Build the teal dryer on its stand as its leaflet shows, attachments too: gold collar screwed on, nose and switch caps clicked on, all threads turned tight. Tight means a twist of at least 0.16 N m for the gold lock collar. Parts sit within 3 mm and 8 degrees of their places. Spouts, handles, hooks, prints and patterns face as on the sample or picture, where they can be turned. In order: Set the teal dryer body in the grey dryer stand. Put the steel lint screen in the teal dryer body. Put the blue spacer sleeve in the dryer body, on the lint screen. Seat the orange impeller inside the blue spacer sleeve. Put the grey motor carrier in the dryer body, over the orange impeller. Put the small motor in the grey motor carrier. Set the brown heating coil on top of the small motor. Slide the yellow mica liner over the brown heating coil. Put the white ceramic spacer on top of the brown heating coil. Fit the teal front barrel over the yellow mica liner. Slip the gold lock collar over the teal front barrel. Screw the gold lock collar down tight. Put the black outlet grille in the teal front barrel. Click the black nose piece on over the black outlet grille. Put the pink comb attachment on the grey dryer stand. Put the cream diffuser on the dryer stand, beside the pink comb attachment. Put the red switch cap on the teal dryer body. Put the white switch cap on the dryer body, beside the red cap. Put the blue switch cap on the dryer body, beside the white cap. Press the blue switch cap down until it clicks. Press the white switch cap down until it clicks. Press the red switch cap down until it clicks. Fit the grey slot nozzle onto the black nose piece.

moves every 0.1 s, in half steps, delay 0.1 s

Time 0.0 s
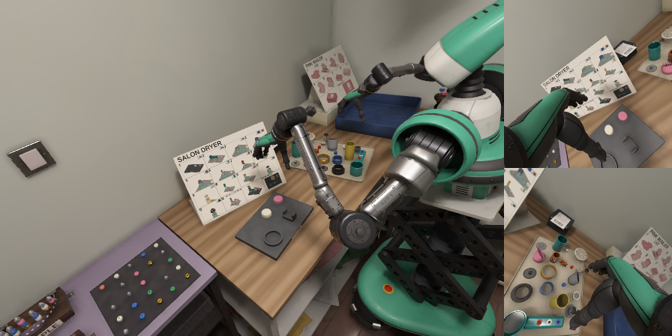C536 R586638517499600500434499576096t515488623i521606624m504606625r487607622l472604602e675608542 L499628435500600500565500424096t515512623i521394624m504394625r487393622l472396602e542638363

hold
B500502501
B499508505
B498517511
B497526516
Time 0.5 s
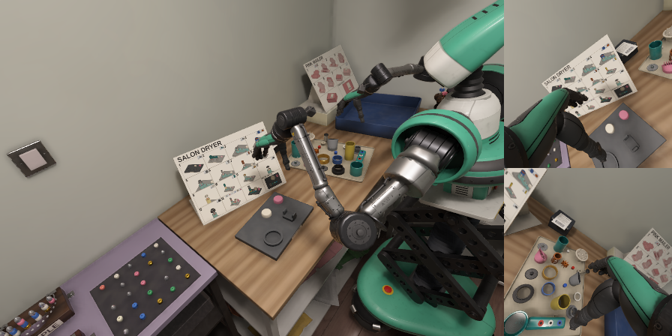C536 R584638515499600500434499575096t515488623i521606624m504606625r487607622l472604602e673608541 L498628432500600500566500425096t515512623i521394624m504394625r487393622l472396602e542638361

B496534520
L495502494 B494540524
B493545528
B493549530
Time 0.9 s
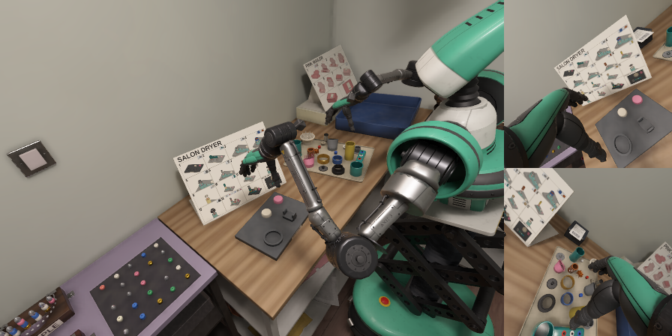C536 R565639495499600500428499570096t515488623i521606624m504606625r487607622l472604602e651608528 L485628406500600500572500430096t515512623i521394624m504394625r487393622l472396602e535638338

B493552532
B492554533
B492554534
B492553533
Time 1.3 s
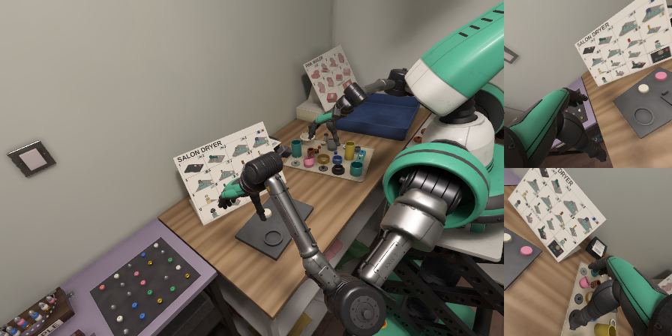C536 R542639468499600500422499562096t515488623i521606624m504606625r487607622l472604602e625608509 L472628371501600500578500438096t515512623i521394624m504394625r487393622l472396602e528638309

B493551531
B494547529
B494542526
B495535522
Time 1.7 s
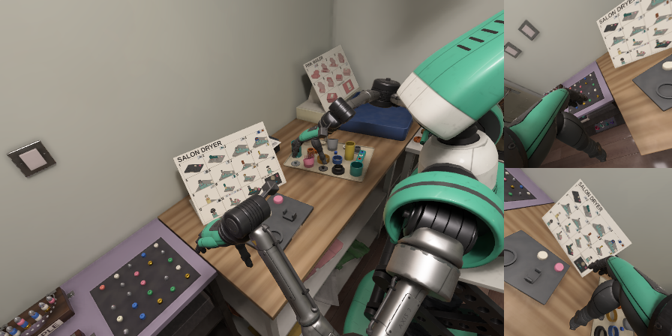C536 R527638444499600500417499556096t515488623i521606624m504606625r487607622l472604602e608608495 L465628343501600501583500444096t515512623i521394624m504394625r487393622l472396602e526638288

B496528517
B498521513
B499513508
hold
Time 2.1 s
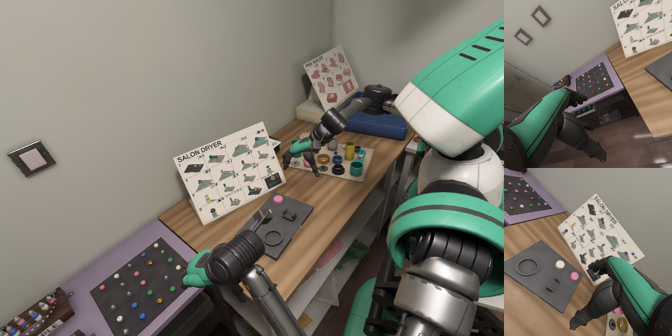C536 R519638430499600500414499552096t515488623i521606624m504606625r487607622l472604602e596608482 L461628325500600501585500448096t515512623i521394624m504394625r487393622l472396602e525638271

hold
hold
hold
hold
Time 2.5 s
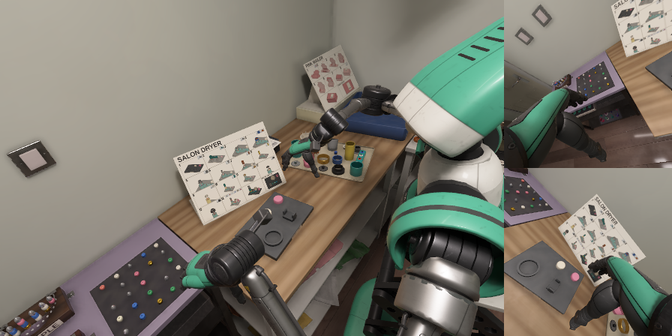C536 R518638430499600500414499551096t515488623i521606624m504606625r487607622l472604602e595608481 L462628325500600500586500448096t515512623i521394624m504394625r487393622l472396602e525638270

hold
hold
hold
hold
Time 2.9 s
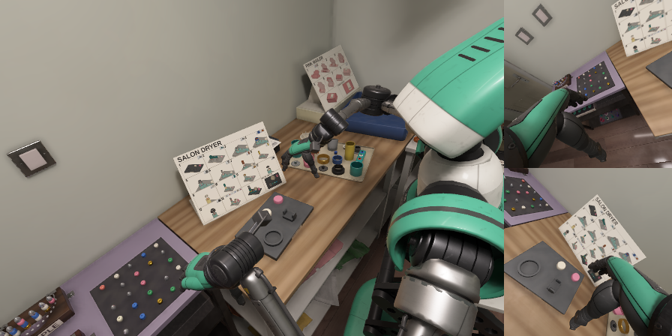C536 R518638429499600500414499551096t515488623i521606624m504606625r487607622l472604602e595608481 L461628325500600500586500448096t515512623i521394624m504394625r487393622l472396602e525638270

hold
hold
R501500498498500499500
R504504495492502500500
R507508490486504498500e509500505
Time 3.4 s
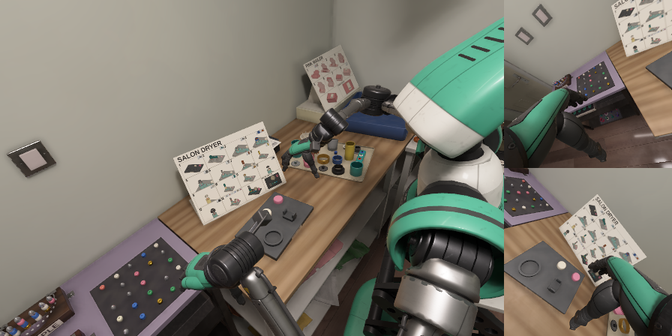C536 R518639429499600497415501552096t515488623i521606624m504606625r487607622l472604602e595608482 L461628325500600500586500448096t515512623i521394624m504394625r487393622l472396602e525638270

R511512484480504496500e513496506
R514514479472506496500e521496508
R518514474464510494500e526500512
R522512467457514491500e530498513
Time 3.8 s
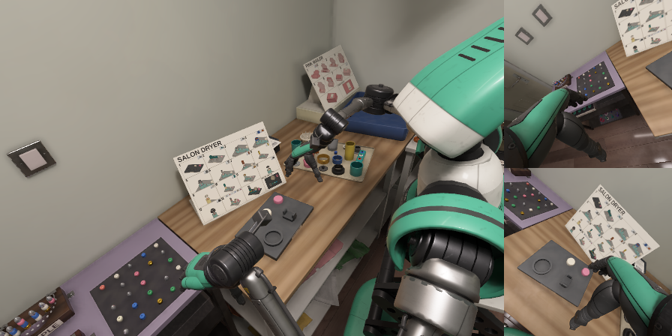C536 R521641425501598481417512554096t515488623i521606624m504606625r487607622l472604602e598608483 L461628325500600500586500448096t515512623i521394624m504394625r487393622l472396602e525638270

R526508462449518489500e532498512
R527500458443522487500e538498513
R528494454436528483500e544498515
R528484454429534479500e548498514
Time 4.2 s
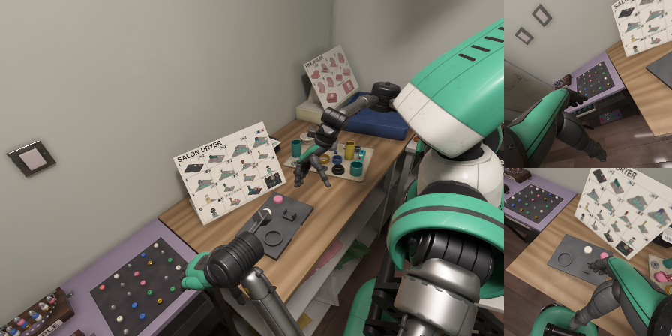C536 R527642413503579439429545555096t515488623i521606624m504606625r487607622l472604602e607607486 L461628325500600500586500448096t515512623i521394624m504394625r487393622l472396602e525638270

R526470455423540477500e551498511
R520456460419548472500e552498509
R511440470413554468500e556500508
R501428482408558465500e560502507
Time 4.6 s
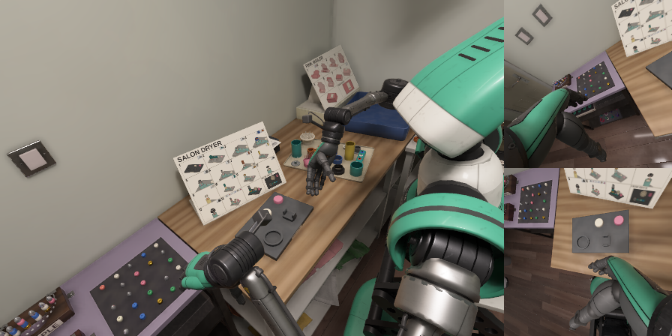C536 R531633404490538408454580538096t515488623i521606624m504606625r487607622l472604602e615607487 L461628325500600500586500448096t515512623i521394624m504394625r487393622l472396602e525638270

R492420500402562459500e563502504
R481414523399564454500e566500503
R473414548395568453500e564500496
R468422574390570449500e568504495
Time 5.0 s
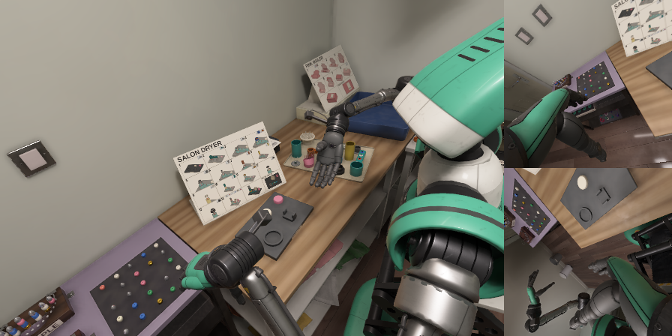C536 R525611408442474423492596473096t515488623i521606624m504606625r487607622l472604602e631607488 L461628325500600500586500448096t515512623i521394624m504394625r487393622l472396602e525638270

R466436601386570448500e569502491
R470454624384570447500e569504487
R478472639384572449500e569502485
R492500648381572450500e566504482
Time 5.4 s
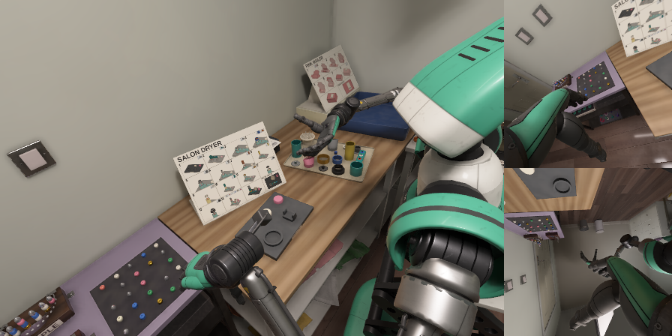C536 R518600432408464485493554416096t515488623i521606624m504606625r487607622l472604602e642607486 L461628325500600500586500448096t515512623i521394624m504394625r487393622l472396602e525638270

R509524653380570454500
R526544647381570459500
R543562636382570461500
R559578617385568464500
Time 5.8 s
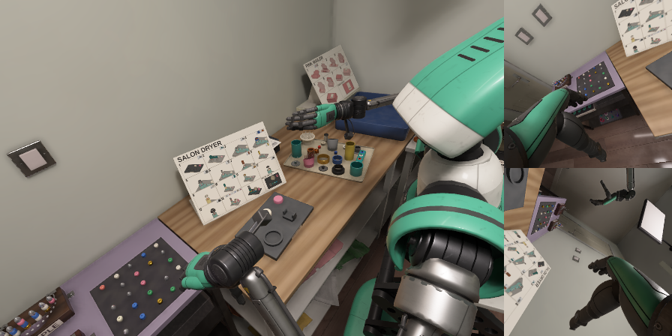C536 R521609466413514547451479416096t515488623i521606624m504606625r487607622l472604602e656608482 L461628325500600500586500448096t515512623i521394624m504394625r487393622l472396602e525638270

R574590597391568468500e555504470
R582594574396566470500e551506469
R589588551407562470500e547508468
R591572537422556473500
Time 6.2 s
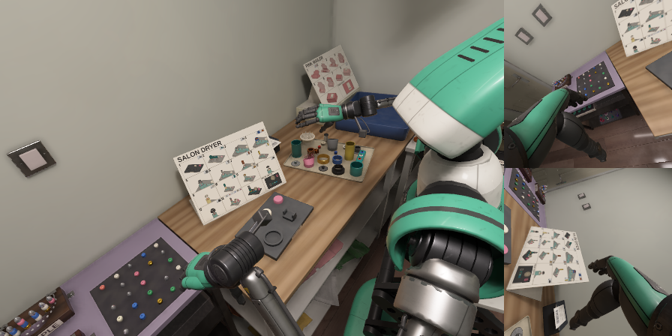C536 R542633487453577543413451491096t515488623i521606624m504606625r487607622l472604602e671609473 L461628325500600500586500448096t515512623i521394624m504394625r487393622l472396602e525638270

R590556527443548473500
R586538519460538472500
R580526511469530472500
R573520501472524475500
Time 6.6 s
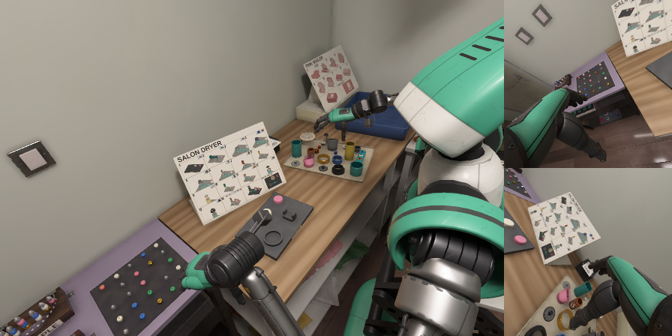C536 R562644490480595522409473533096t515488623i521606624m504606625r487607622l472604602e679609466 L461628325500600500586500448096t515512623i521394624m504394625r487393622l472396602e525638270

R564514494475518478500
R557510490478514481500
R547508489482510484500
R538506490485508487500
